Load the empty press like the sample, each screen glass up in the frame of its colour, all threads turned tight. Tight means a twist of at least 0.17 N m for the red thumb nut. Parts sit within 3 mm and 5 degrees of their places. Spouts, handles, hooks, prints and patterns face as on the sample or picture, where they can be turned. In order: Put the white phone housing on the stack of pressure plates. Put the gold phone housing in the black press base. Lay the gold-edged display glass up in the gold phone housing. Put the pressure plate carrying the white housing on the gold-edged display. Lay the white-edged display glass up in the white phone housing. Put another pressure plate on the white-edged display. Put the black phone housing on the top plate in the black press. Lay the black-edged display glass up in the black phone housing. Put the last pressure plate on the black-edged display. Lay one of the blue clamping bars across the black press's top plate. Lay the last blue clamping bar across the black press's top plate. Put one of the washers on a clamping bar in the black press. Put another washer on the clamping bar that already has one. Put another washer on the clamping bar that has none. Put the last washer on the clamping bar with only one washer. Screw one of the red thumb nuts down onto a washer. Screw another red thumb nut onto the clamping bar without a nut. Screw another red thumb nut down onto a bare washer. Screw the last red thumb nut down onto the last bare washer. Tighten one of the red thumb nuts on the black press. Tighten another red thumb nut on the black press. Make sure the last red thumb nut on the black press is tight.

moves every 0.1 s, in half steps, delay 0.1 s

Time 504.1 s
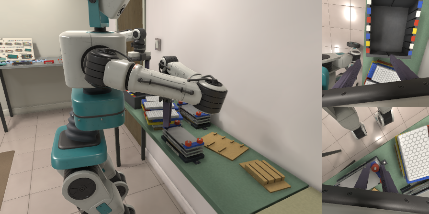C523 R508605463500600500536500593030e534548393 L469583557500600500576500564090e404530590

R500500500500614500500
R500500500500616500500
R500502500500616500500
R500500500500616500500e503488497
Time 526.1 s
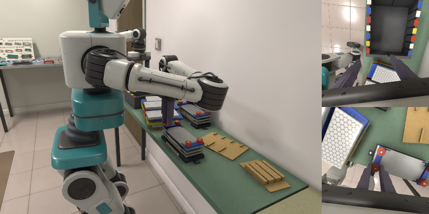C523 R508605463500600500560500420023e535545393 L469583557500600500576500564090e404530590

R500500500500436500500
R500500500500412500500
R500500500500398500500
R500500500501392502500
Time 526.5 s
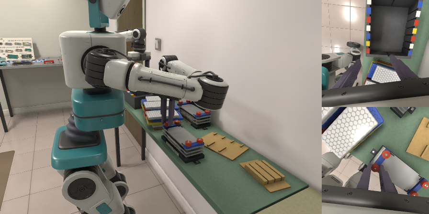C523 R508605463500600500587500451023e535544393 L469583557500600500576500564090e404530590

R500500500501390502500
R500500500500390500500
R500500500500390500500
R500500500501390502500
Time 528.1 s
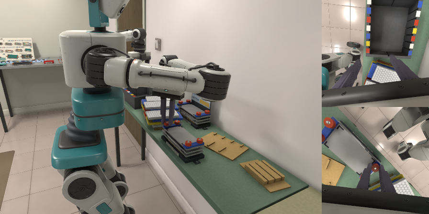C523 R508604463499600500406499535023e535538392 L469583557500600500576500564090e404530590

R501500502500424500500
R500498500500456500500
R500496500
R500496500
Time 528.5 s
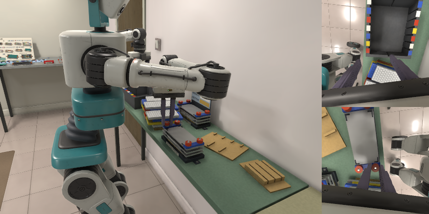C523 R508604463499600500402499480023e535537393 L469583557500600500576500564090e404530590

hold
hold
hold
R500488500 L508502479500502500495
R501474497 L519504454500504500484
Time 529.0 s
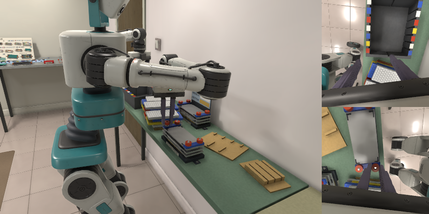C523 R508603463499600500402499480023e536537393 L469583557500600500576500564090e404530590

R507460487500504500500 L531506425500506500500
R515456472500510500500 L540508404500506500473
R530470441500522500500 L542508393500508500500
R543488407500534500500 L544508390498508501489e637496477
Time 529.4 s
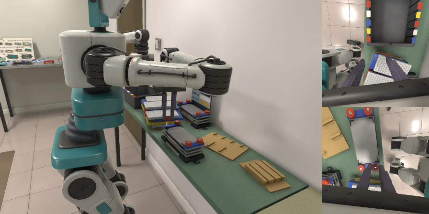C523 R509596460500600500401500483023e535533389 L476584542500600501579500561063e421530592

R551496392500538500500 L544508390498508501500e632490466
R549498395498538501500e450492384 L544508390499508498489
R543496409498534501500 L542508391499508498500
R535496429497526499500 L542508391497508499490
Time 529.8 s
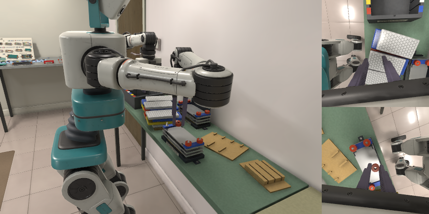C523 R520594439499600501401499510023e527532364 L485586519500600501582500557041e451528584

R519500459497514499500 L544510392498508501500
L544510392498508501494
L544510392497508499500
L544508392497510499500
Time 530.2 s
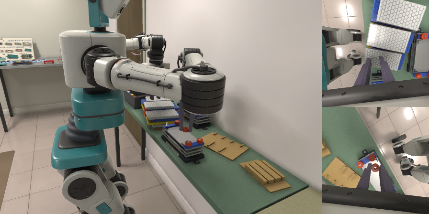C523 R525594429500600500403500522023e521531354 L495588495499600501586500552025e475528566

L542508391499510498500
L541510395499508498500
L536524414497506499500
L527538437497506499500
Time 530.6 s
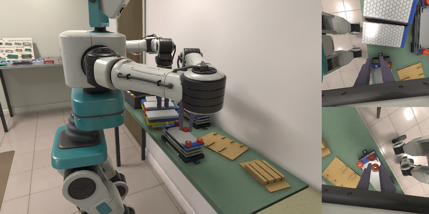C523 R525594429500600500402500522023e521531355 L504590472499600501589500546025e489528544

L515542468
L505540490
L502524499
hold
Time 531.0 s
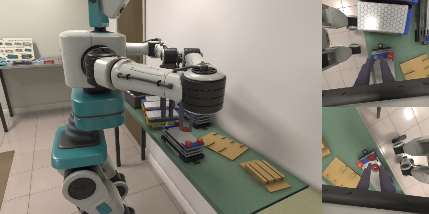C523 R525594429500600500402500522023e521531355 L508598463499600501590500544025e492533536

hold
hold
L502520499500500500496e500502500
L503540497
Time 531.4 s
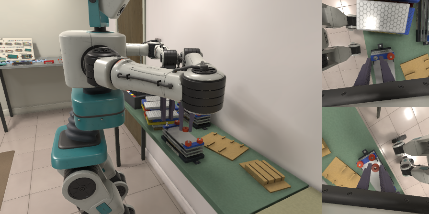C523 R525594429500600500402500522023e521531354 L508600463500600500590500544025e492534536

L501536497
L502522499
L500512500
hold
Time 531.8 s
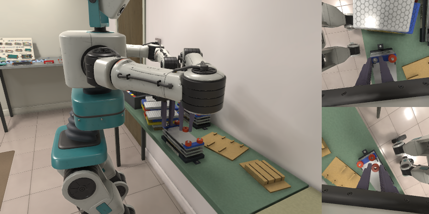C523 R525594429500600500402500522023e521531355 L508607463500600500590500544021e492536536

hold
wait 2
L500500500499500498491
hold
hold
